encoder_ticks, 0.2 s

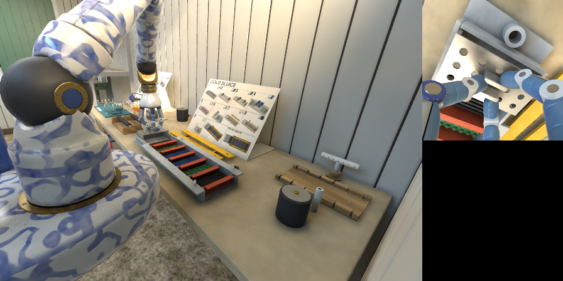R joints -26 42 34 100 -32 48 73, 372 371 76, 3 0 -100, 100 3 3, 20, tips 0 -15 145, 17 9 146, -18 8 146. Torso joints 579. Base. Camera 60 -398 348, 59 71 -38, 78 -63 4
1757,2523,2437,3180,1683,2592,2883,20,0,-15,145,17,9,146,-18,8,146,579,0,0,2048

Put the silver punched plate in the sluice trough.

1754,2529,2432,3181,1679,2585,2886,6,0,-10,143,7,4,141,-8,4,141,579,0,0,2048
